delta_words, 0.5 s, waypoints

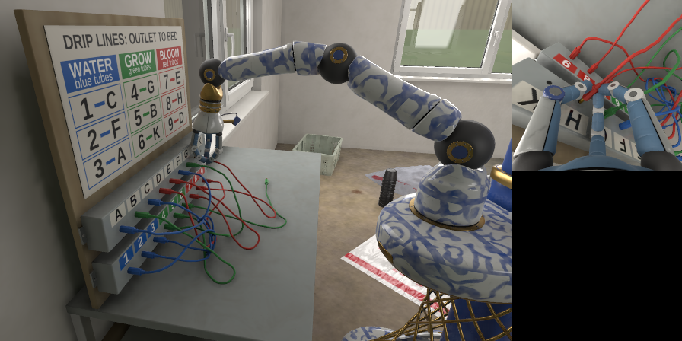R -149 362 913, -14 99 2, 2 2 -100, 7, tips 0 -16 146, 7 7 144, -5 6 143. Base. Camera 529, 0 40 92, 100 0 0

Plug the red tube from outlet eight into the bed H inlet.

R left 10 up 4 away 3 tipaway 1 tipleft 6 close 7t500521489i481486485m515488488 B500500501
